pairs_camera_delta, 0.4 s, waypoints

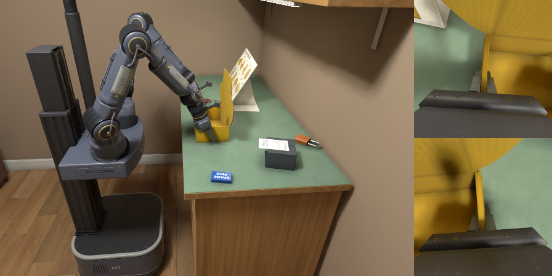R 29 -1 1220, 43 76 49, 11 50 -86, 9. L 1 -118 1405, 45 74 49, 12 50 -86, 9. Base. Camera 626, 2 -87 -50

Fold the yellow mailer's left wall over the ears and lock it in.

R: position x=+2 y=+5 z=+3 rotation rx=-0.1 ry=+0.7 rz=-0.9 grip=-2 | L: position x=-1 y=+20 z=+11 rotation rx=+0.0 ry=-0.4 rz=-0.3 grip=-2 | base forward=+0 left=+0 turn_left=+0.0
